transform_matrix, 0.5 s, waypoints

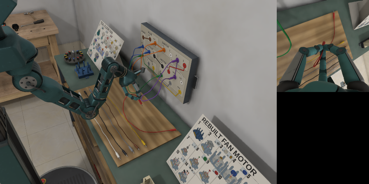R 548 -68 1015, 29 -41 -86, -76 -64 4, 2, tips 0 -9 152, 8 4 152, -9 5 153. Base. Camera 121 -834 1766, 38 67 -63, 88 -48 2
matrix: 0.575 -0.763 0.294 0.548 -0.647 -0.645 -0.408 -0.068 0.501 0.044 -0.864 1.015; gripper: 0.002; thumb: 0.000 -0.009 0.152; index: 0.008 0.004 0.152; middle: -0.009 0.005 0.153
base: 0.000 0.000 0.000

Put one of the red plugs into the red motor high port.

matrix: 0.616 -0.390 0.685 0.558 -0.270 -0.921 -0.282 -0.063 0.741 -0.011 -0.672 1.043; gripper: 0.000; thumb: 0.000 -0.008 0.152; index: 0.006 0.004 0.153; middle: -0.006 0.004 0.152
